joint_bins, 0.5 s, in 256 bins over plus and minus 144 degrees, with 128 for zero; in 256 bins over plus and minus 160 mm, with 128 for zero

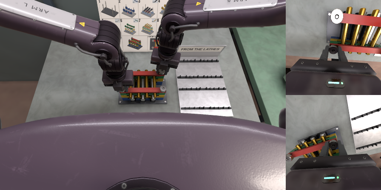R joints 97 26 -112 101 -70 2 -2, 451 -91 132, 0 0 -100, -24 -97 0, 29. L joints 107 26 -123 121 -60 1 1, 359 92 131, -1 0 -100, 1 -100 0, 29. Torso joints 843. Base. Head 0 68. Camera 113 0 672, 37 0 -93, 0 -100 0

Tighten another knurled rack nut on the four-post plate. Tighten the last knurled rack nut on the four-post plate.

127 128 128 128 128 127 181 44 133 124 122 128 134 130 76 44 131 128 128 128 128 128
